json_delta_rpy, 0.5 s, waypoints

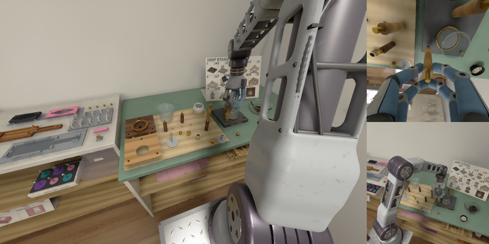R 728 -243 951, -26 -3 -97, 17 -99 -1, 13, tips 18 -14 146, 18 15 146, -18 6 142, -18 -5 142. Head -18 43. Camera 315 164 1313, 70 -23 -68, -31 -95 0

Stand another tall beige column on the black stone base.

{"arm": {"position": {"x": 0.0, "y": -0.1, "z": -28.3}, "grip": 0.00, "thumb": {"thumb_x": 0.0, "thumb_y": 21.2, "thumb_z": -10.0}, "index": {"index_x": 0.0, "index_y": -30.2, "index_z": -16.1}, "middle": {"middle_x": 0.0, "middle_y": -19.6, "middle_z": -11.1}, "ring": {"ring_x": 0.0, "ring_y": 19.8, "ring_z": -11.2}}, "head": {"pan": -0.2, "tilt": 0.0}}
